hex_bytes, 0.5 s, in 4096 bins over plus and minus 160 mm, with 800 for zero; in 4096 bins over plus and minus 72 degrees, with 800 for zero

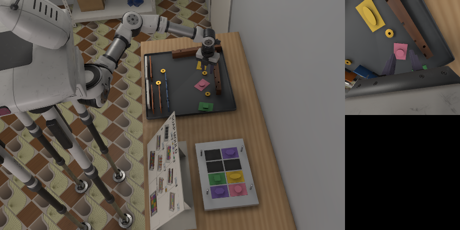R 100 1230 1128, 0 100 0, 90 0 -43, 37. Base. Camera 1336, -6 82 57, 100 7 0

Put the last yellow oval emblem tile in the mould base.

C3A53187A7FE8096D7AAD800800800
